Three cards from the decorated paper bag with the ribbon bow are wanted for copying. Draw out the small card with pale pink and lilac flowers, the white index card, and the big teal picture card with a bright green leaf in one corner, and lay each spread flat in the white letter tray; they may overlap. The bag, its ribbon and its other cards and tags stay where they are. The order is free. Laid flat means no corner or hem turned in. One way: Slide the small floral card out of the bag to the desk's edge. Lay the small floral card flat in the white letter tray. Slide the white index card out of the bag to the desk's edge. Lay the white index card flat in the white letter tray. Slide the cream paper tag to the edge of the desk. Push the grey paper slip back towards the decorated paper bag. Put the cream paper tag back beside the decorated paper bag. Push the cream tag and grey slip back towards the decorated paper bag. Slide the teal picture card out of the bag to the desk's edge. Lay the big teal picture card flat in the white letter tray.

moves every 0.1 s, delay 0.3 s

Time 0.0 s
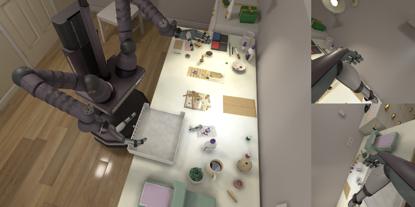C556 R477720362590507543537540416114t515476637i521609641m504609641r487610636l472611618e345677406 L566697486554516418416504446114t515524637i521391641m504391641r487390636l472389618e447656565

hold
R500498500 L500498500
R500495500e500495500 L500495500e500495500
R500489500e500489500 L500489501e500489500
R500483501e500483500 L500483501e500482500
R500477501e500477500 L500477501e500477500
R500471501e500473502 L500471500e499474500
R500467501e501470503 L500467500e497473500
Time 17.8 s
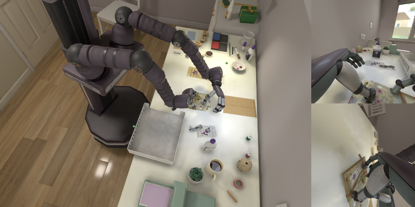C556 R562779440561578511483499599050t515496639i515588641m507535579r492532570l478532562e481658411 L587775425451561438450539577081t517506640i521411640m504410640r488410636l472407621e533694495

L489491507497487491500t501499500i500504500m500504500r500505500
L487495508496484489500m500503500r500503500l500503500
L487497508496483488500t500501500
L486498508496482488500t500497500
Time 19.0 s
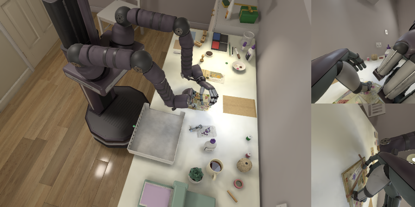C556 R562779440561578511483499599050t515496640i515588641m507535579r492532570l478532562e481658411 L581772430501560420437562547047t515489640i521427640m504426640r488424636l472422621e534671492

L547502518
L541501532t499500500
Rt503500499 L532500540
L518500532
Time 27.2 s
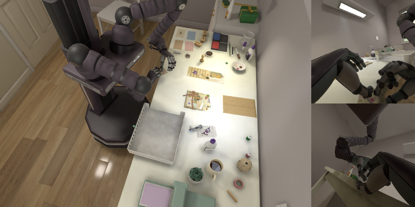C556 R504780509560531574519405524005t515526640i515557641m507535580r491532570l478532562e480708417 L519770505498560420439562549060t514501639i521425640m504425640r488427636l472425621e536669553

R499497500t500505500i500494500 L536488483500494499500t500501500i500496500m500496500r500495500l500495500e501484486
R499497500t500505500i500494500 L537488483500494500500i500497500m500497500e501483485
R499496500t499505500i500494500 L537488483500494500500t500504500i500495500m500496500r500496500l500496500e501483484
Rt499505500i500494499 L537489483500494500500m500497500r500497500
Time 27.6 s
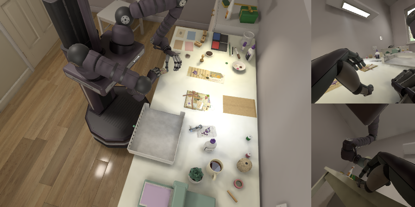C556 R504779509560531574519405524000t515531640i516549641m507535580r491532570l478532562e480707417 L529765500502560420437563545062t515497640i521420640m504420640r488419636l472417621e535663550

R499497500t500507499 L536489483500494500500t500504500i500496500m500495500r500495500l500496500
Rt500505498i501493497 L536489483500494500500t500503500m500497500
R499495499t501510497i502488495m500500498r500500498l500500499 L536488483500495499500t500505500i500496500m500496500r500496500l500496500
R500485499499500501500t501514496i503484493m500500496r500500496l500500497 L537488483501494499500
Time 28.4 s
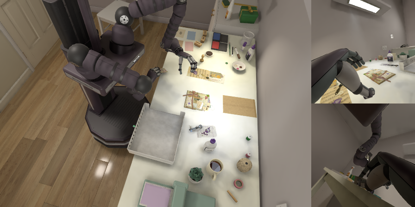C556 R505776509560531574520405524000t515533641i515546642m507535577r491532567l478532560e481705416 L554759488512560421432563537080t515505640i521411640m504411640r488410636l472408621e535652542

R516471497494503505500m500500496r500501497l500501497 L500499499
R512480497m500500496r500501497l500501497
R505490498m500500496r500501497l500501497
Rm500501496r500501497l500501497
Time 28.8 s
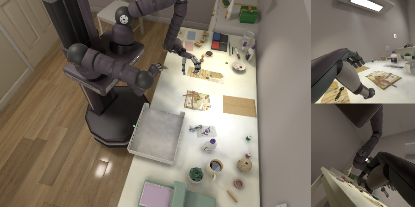C556 R508765508560538571524407529000t515533640i515546642m507536572r491533563l478533557e483693413 L559757486514560421431563535080t515506640i521411640m504411640r488410636l472408621e535651540

Rm500501497r500501497
Rm500501498r500502498l499501499
Rm500501498
R512497493496498503500 L504499492501502501500
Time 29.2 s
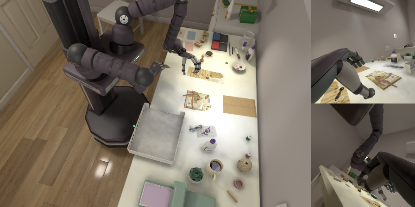C556 R511762507560541569527409531000t515533640i515546642m507537568r491535559l478534553e484685412 L559757486514560421431563535080t515506640i521411640m504411640r488410636l472408621e535651540

R530494484490496508500l500501500 L510499481501504502500
R546490476486494511500 L517500471501507503500
R552489471483493514500 L519501466502507504500
R549489468483492514500 L520500465502508504500
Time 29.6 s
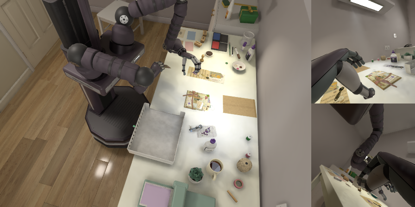C556 R512762506559543569528410533000t515533640i515546642m507538566r491536558l477535552e484685412 L559757485513560421431562536080t515506640i521411640m504411640r488410636l472408621e535651540

R542488464482493514500e490439504 L520500465502508505500
R530489459486498511500 L521500465502508505500
R517489456492505506500 L521500465502507504500e502502477
R503490452499512501500 L520500464502507504500
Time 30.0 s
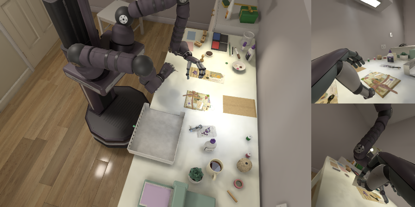C556 R528760497545563564537422550000t515534640i515546642m507538565r491536558l477536552e482665411 L565758474503562422431558543080t515506640i521411640m504411640r488410636l472408621e536650534

R492491449502516497500 L520500464502507504500
R483491445504518495500 L521500465502508504500
R478491443504519494500 L521500465502508504500
R474491442505519494500e480502464 L520500465502508504500
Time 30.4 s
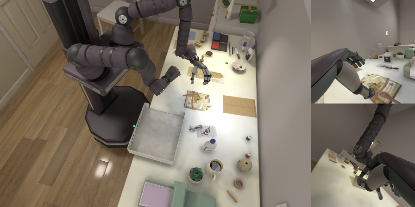C556 R533757482543571556546429554000t515534640i515546642m507538565r491536558l477536552e478652408 L571759462493564423432554551080t515506640i521411640m504411640r488410636l472408621e536651527

R473490442505519494500e479503465 L520500464502507504500
R473491442505518494500e478504466 L519500465502507504500
R474491442505519494500 L519501465501507504500
R474493441505519494500 L516502466501507504500
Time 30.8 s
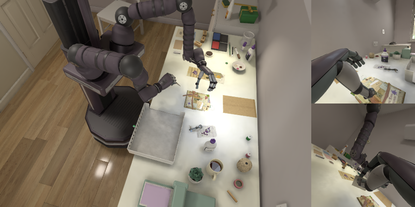C556 R527754463559565548551424540000t515534640i515546642m507538565r491536558l477536552e472651397 L578759451482565426435549558080t515506640i521411640m504411640r488410636l472408621e537653521

R475495442505519495500 L512503467501507504500
R478497441503519497500 L508504468502506504500
R480498441501519500500 L504505470502505503500
R483500441500519504500e477492482 L500507472501505503500
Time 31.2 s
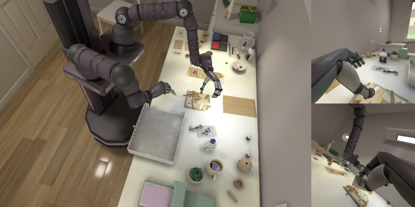C556 R518751443572559537553419525000t515534640i515546642m507538565r491536558l477536552e464653385 L583760439472565429438545564080t515506640i521411640m504411640r488410636l472408621e538659515

R484503441499519506500e479489486 L497508473501505503500
R487505441498519508500e481486490 L495509474501505503500
R488507440497519509500e482486492 L494509474501504502500
R489508440497519509500 L494506480500503502500
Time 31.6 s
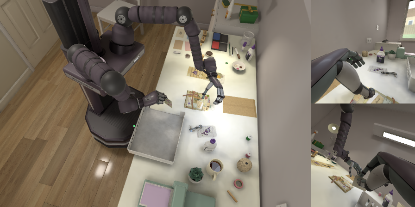C556 R512751423578559522558419512000t516534640i515546642m507538565r491536558l477536552e455653377 L584762429465565432441541569080t515506640i521411640m504411640r488410636l472408621e538665509

R489509440497519509500 L497503488500502501500
R490512444498517509500
R491515449498515509500
R492520457499511508500
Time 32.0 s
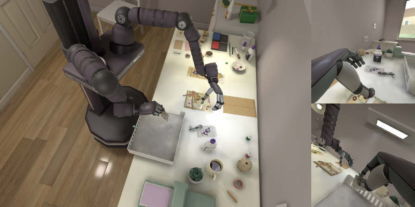C556 R508754402575567504567425500000t516534640i515546642m507538565r491536558l477536552e449649374 L582765422460564435443538573080t515506640i521411640m504411640r488410636l472408621e537671504

R492524463499509507500
R493526471500506507500t500511497i502489494m500499502r500499501l500499501
R495526480501504508500t499499498i500503497m500497505r500498506l500498505
R498522488501502509500t499487500i500517499m500496509r500497509l501496509
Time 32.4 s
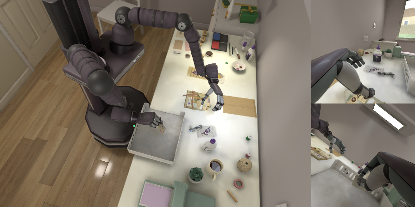C556 R504760385567573492573432490000t516534640i515546642m507538565r491536558l477536552e444647372 L582765421459564435443538573080t515506640i521411640m504411640r488410636l472408621e537672503

R499518495501501509500t499484500i500518499m499499507r500499508
R500514499501500509500t500486500i500516500m499500505r500499506l500499505
R500513500501500509500t500494500i500506500m500501506r500499504l500500502
R501509501501500507500t500499500i500501500m500500505
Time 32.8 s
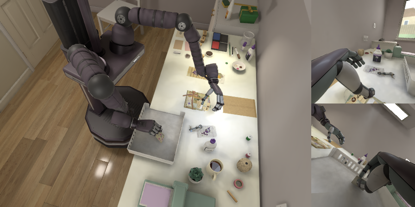C556 R502767378561578489577438486000t515531639i515551640m507535571r491534563l477533557e444650370 L582765421459564435443538573080t515506640i521411640m504411640r488410636l472408621e537672503

R500505501
hold
hold
hold
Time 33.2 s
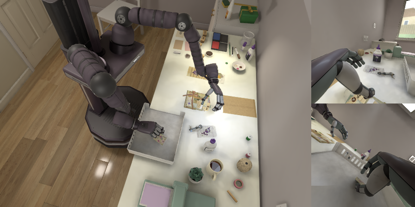C556 R502773378553584491583446485017t515518640i515566641m507535580r491532570l478532562e446650372 L582765421459564435443538573080t515506640i521411640m504411640r488410636l472408621e537672503

hold
hold
R500500501
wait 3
R489499502500500502500 L499503500
R479496504501500504500t500494500i500506500 L499506500
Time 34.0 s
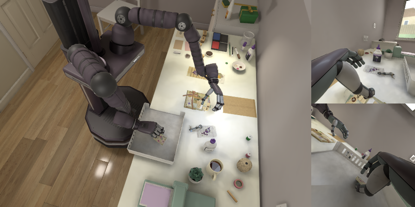C556 R502773378552585491584447485017t515518640i515566641m506535580r491532570l478532562e447650372 L582765421459564435443538573080t515506640i521411640m504411640r488410636l472408621e537672503

R475488507501498504500t500493500i500507500 L499510501
R480478510500496502500t500495500i500505500 L499510501
R491468516499492499500t500486500i500513500 L499511501
R503461523498489496500t500485500i500514500 L499510500
R516466530495486497500
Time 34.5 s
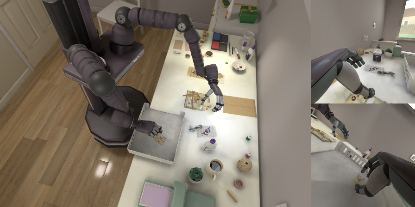C556 R498772379549586492585450485024t515514640i515571641m506535580r491532570l478532562e445647372 L582767421459564435443538573080t515506640i521411640m504411640r488410636l472408621e537673503

R526476537491484499500t500496500e515478525 L499503500
R535487543487483501500
R540494546485482502500
R543498548485482503500
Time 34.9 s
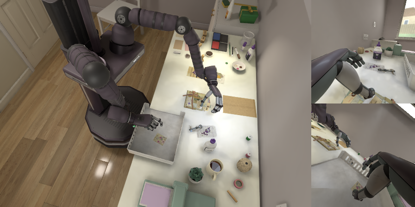C556 R497761386552585495585448495046t515499640i515585641m506535580r491532570l478532562e442637375 L582771421459564435443538573080t515506640i521411640m504411640r488410636l472408621e537677502

R543499548485482503500
R543499549485483503500
R542499549485483502500
R542499549485483502500
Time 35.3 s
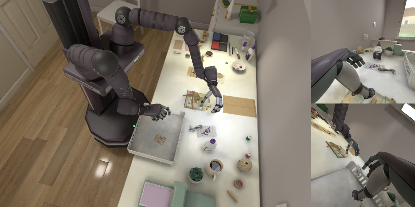C556 R510759399551586492585451520047t515498640i515586641m506535580r491532570l478532562e452633385 L582771421459564435443538573080t515506640i521411640m504411640r488410636l472408621e537677502

R542499548485482502500
R541500546485482503500
R539501543485482503500
R535503538485482502500
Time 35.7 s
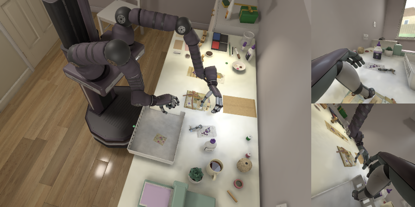C556 R523759413550586488581458541047t515498640i515586641m506535580r491532570l478532562e462631398 L582771421459564435443538573080t515506640i521411640m504411640r488410636l472408621e537677502

R531506533485482501500
R526508526485482500500
R523511522485482500500
R520512518486482500500
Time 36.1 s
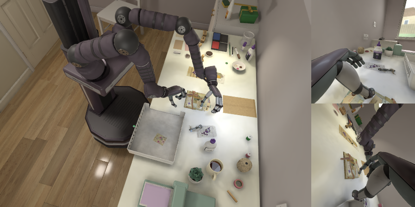C556 R539759429550585483570472566047t515498640i515586641m506535580r491532570l478532562e469630411 L582771421459564435443538573080t515506640i521411640m504411640r488410636l472408621e537677502

R518514515486482500500
R516516512486482500500
R516518512487484500500 L499499500
R516524512491488500500
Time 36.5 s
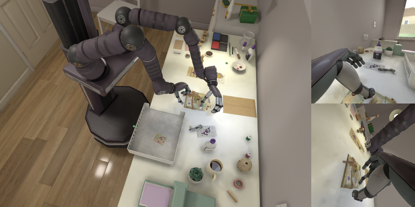C556 R547762436553583480557483581047t515498640i515586641m506535580r491532570l478532562e474633420 L582771421459564435443538573080t515506640i521411640m504411640r488410636l472408621e537677502

R516528511
R511522507
hold
R501503501500500499500
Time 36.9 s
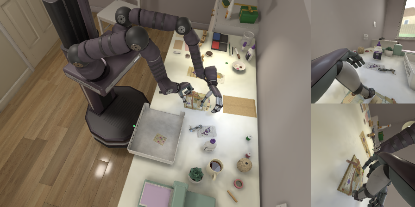C556 R554769440557580478538498592047t515498640i515586641m506535580r491532570l478532562e478638425 L582771421459564435443538573080t515506640i521411640m504411640r488410636l472408621e537677502

hold
hold
hold
hold
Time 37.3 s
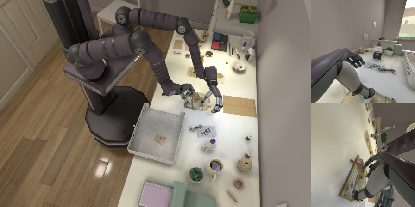C556 R557774442557579478536499593047t515498640i515586641m506535580r491532570l478532562e481644427 L582771421459564435443538573080t515506640i521411640m504411640r488410636l472408621e537677502

hold
R498499499
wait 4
R499504500 L499502500
R499509500 L499506500
R499514500 L499509500
R499514500 L499510500
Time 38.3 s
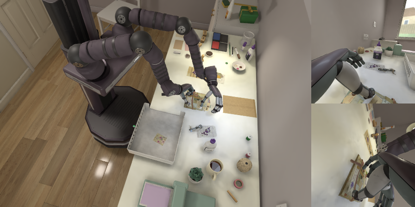C556 R557775442557579478536499593047t515498640i515586641m506535580r491532570l478532562e481644427 L582771421459564435443538573080t515506640i521411640m504411640r488410636l472408621e537677502

R498511500 L499507500
L501503499
L510501497
Rt502500500 L518501494
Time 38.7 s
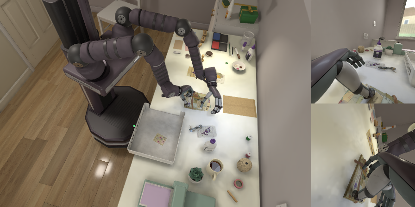C556 R557779442558579478536499593047t514498640i514586640m506535580r491532570l478532562e483648427 L582774421459564435443538573080t515506640i521411640m504411640r488410636l472408621e537680502

Ri502500501 L517500494
Rt503500500 Lt497499500
Rt504500500i502501501 Lt496498500
Lt496498500
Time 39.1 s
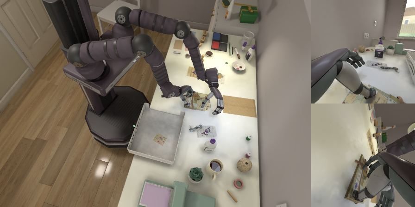C556 R557779442558579478536499593047t513498640i514586640m506535580r491532570l478532562e483648427 L586775420459564435443538573081t517507640i521411640m504411640r488410636l472408621e537684501

Ri502501500 L500499500
Rt504500500
hold
Rt504500500 L499500500t497499500
R498503500t505500500i502501501
R498495500e499495505 L498501500
R498485499t503503500i501497501 L498502500
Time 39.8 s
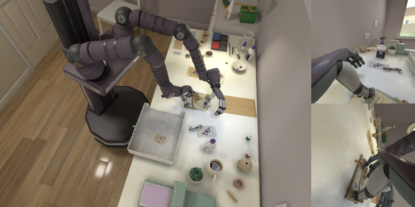C556 R557779442558578479536499593047t514498639i515586640m506535580r491532570l478532562e483648427 L587775419459564435443538573080t516505640i521411640m504411640r488410636l472408621e537686501

R507482493494502502500t501505500i500495500 Lt496499499
R518483484489505502500t499505500
R528488477484507502500t498504500i499495499 Lt495500500
R531492473482508503500t499503500i500495500 Lt495501500
R531496475483507503500i500496500
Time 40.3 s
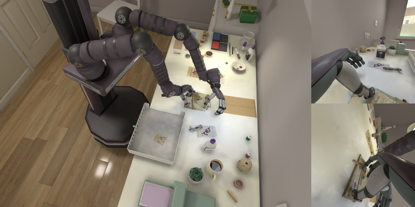C556 R557776441557579477537500593044t517500639i516583641m506535580r491532570l478532562e482645428 L587775420459564435443538573079t516505640i521411640m504411640r488410636l472408621e537686501

R528501478486505502500
R522507484491503501500t500502500 Lt494501500
R515512489t500500501i500497499 Lt494502500
R508511494i499500500
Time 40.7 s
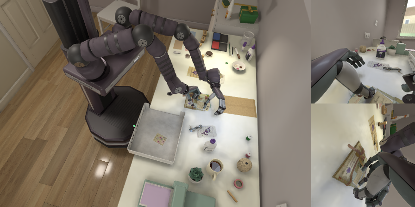C556 R566773432552575459543518588036t515505639i515577641m506535580r491532570l478532562e483645440 L587775420459564435443538573079t516505639i521411640m504411640r488410636l472408621e537686501

R502507497t500502500i500498500
R488502501t500502500i500502501
R474499504 Lt493502499
R472499504
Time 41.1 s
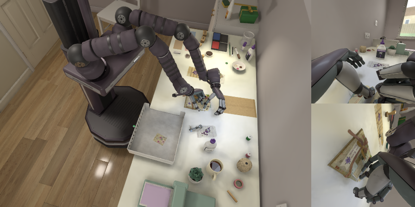C556 R572776427550572452545526585035t515505640i515575640m506535580r491532570l478532562e485651444 L587775419459564435443538573079t516505640i521411640m504411640r488410636l472408621e537686501

R481499503
R492492500
R497484500
R495483506504497500500 Lt493503500
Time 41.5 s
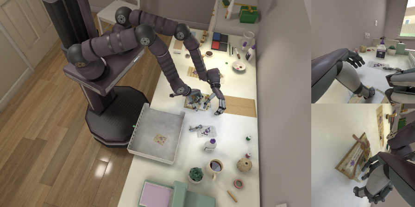C556 R567776428550572452545525585033t515507640i515576641m506535580r491532570l478532562e484649446 L587775419459564435443538573079t515505639i521411640m504411640r488410636l472408621e537686501

R490490515509492499500
R486498521513488499500
R485501524515486498500
R485502526516485498500
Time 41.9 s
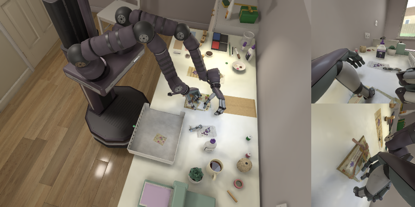C556 R565773429550572453545525586034t515507640i515577641m506535580r491532570l478532562e483645446 L587775419459564435443538573079t515505640i521411640m504411640r488410636l472408621e537686501

R485502526517485498500 Lt493503499
R488501520513488499500
hold
hold
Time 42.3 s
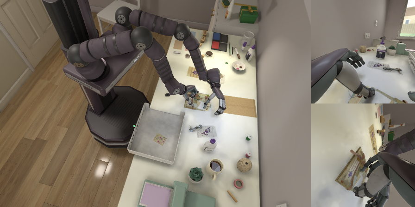C556 R561773437557577471532511594034t515507640i515577641m506535580r491532570l478532562e482644430 L587775419459564435443538573080t515505640i521411640m504411640r488410636l472408621e537686501

hold
R499500500501500500500 Lt493503498
hold
R499500502501499500500t500504500i500494500 L498500500t497493499i500510500m500509500r500509500l500508500
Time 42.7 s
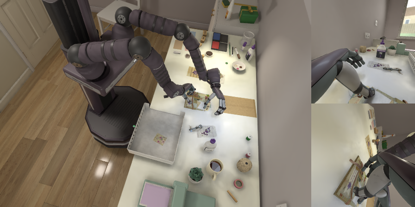C556 R559774443560579486523500597034t515507640i515577641m506535580r491532570l478532562e480646419 L587775419459564435443538573080t515505640i521411640m504411640r488410636l472408621e537686501

R501501505500497500500 L498493500t499489500i500512500m500512500r500512500l500511500
R501502507500496500500i500494500 L496489502498499497500t500489501i500512500m500512500r500512500l500511500
R501501506i500495500 L491487507495498492500t501491501i500505500m500505500r500505500l500504500
R499502504t500501500 L484491513493497488500t501502500i500501500m501500500r500506500l500506500
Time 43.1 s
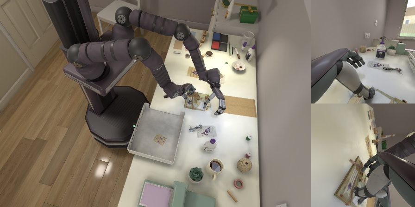C556 R559774443560579487523499597032t515508640i515576641m506535580r491532570l478532562e480646418 L587775419459564435443537573077t515505639i521413641m504413640r488412636l472410621e537686501

R499505502t500497500 L480495516491496485500t501499500i500502500m500501500r500506500l500506500
R499510501t500502499i500495498m500500499r500500499 L480497516491496484500i500501500m500502500r500501500l500502500
R499513499t500501500i500500499m500501500r500499500 L481499515491496485500t500497500i500501500
R499513499t500505500i500501500m500500501 L485502512493497488500i500502500
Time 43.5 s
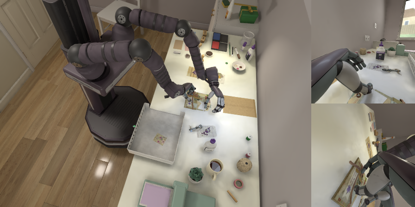C556 R559775445560579489519500598025t515512640i515568641m506535580r491532570l478532562e480648418 L586772421465564432444544570054t515493640i521424641m504423640r488424636l472421621e538680503

Rt500502500i500499501m500500501 L490507508495498492500t500494500i500504500m500502500
Rt501506499i501494499m500500498r500501498l500500499 L494509503t500499500i500499500m500500501
Rt502511498i501489497m500500496r500500496l500500497 Li500498500m500499500
Rt502512498i501489497m500500496r500500496 L504503499m500499500
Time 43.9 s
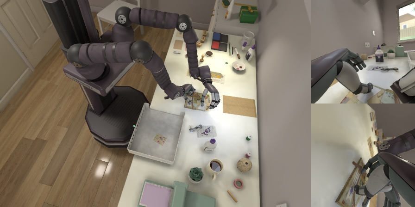C556 R559779446560579489519499598023t514513640i515566640m506535580r491532570l478532562e482651418 L581772426479561424450560562051t515492640i521426641m504425640r488425636l472423621e539677509

Rt502507499i501494499m500500496r500500496l500500497 L515500496
Rt502498501i500509503m500500503r500500502l500500502 L522500494t499501500
Rt502496501i500512503m500500503r500500505l500500504 L518500495t498501500
Rt502496501i499514503
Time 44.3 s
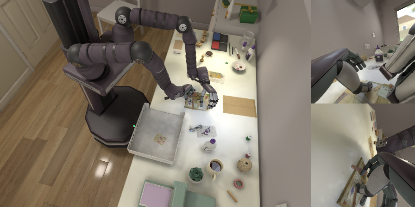C556 R560779446561579489519499598015t514518639i515560638m507535577r491532567l478532560e482651418 L580774427481560422451563560049t516489640i521426641m504425641r488425636l472423621e539680509

Rt502495502i499513503m500500502l500500501 L502500499500500500500t498501500
Ri499511502
Rt502495501i500509502
Rt503494501
